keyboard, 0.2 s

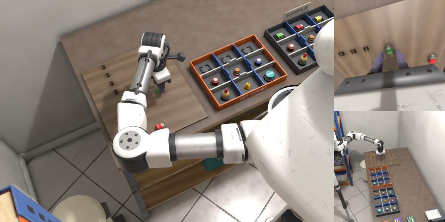R -82 1039 699, 0 100 0, 45 0 -89, 34. Base. Camera 1085, -5 87 50, 100 5 0

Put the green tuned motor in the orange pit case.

> f3
